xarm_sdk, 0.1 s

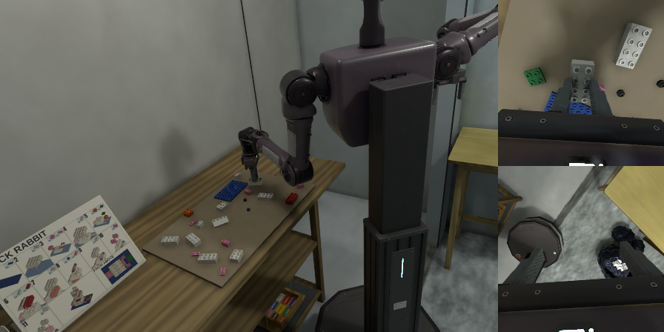R 369 -491 299, 0 0 -100, 0 -100 0, 110. L 438 369 79, 0 0 -100, -95 33 0, 25. Base. Camera -957 487 864, 89 -6 -46, -15 -98 -15
right.set_servo_cartesian([369.3, -491.1, 298.7, -179.9, 0.1, -0.1])
right.set_gripper_position(850)
left.set_servo_cartesian([437.9, 369.5, 78.9, -179.9, 0.0, -109.0])
left.set_gripper_position(190)
base.move(0.0, 0.0, 0.0)

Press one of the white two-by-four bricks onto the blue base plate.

right.set_servo_cartesian([369.2, -491.2, 298.6, -179.9, 0.1, -0.1])
left.set_servo_cartesian([446.2, 402.1, 80.5, -179.8, 0.5, -93.0])
left.set_gripper_position(109)
